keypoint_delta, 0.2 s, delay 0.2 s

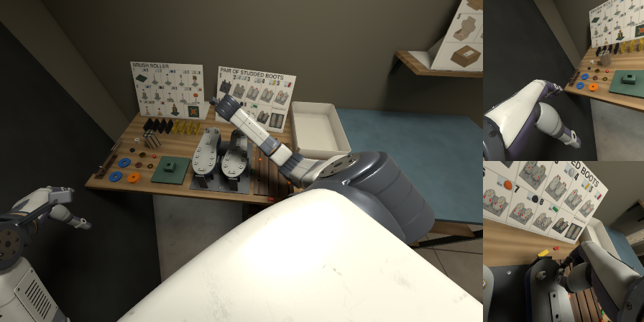R 12 540 560, 1 100 -1, 66 0 75, 4, tips 16 33 124, 16 59 125, 7 45 63, -10 42 56, -22 41 51. L -436 419 146, -5 98 20, 69 18 -70, 96, tips 15 12 123, 21 -106 124, 4 -106 125, -13 -107 122, -28 -104 102. Base. Head -40 54. Camera 672, 0 81 58, 100 0 0

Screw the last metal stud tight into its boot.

R499499500502499492501499508t500496500i499503500m500500500r500499500l501499501 L500500500 B500500500
